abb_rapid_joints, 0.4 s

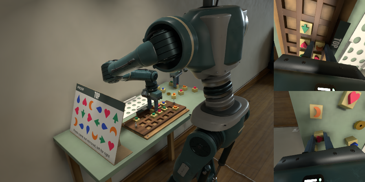R joints 48 52 -69 66 -107 68 3, 481 -419 28, 0 1 -100, -17 99 1, 28. L joints 66 8 -107 88 66 -70 -4, 363 -23 38, 0 0 -100, 100 -2 0, 37. Torso joints 459. Base. Camera -373 764 628, 68 -62 -40, -70 -71 -9
T_ROB_R: MoveAbsJ [48.3,52.4,-69.3,66.3,-107.1,67.8,3.1], vmax, fine, tool0;
T_ROB_R: g_MoveTo 28.3;
T_ROB_L: MoveAbsJ [66.4,8.3,-106.9,87.8,66.0,-70.5,-3.9], vmax, fine, tool0;
T_ROB_L: g_MoveTo 37.2;
Set_torso [458.8];
Set_base [0.0,0.0,0.0];

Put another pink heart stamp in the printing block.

T_ROB_R: MoveAbsJ [51.8,56.4,-68.6,75.7,-106.8,74.4,4.1], vmax, fine, tool0;
T_ROB_R: g_MoveTo 26.3;
T_ROB_L: MoveAbsJ [73.1,7.3,-104.7,91.6,70.7,-80.9,-4.2], vmax, fine, tool0;
T_ROB_L: g_MoveTo 46.2;
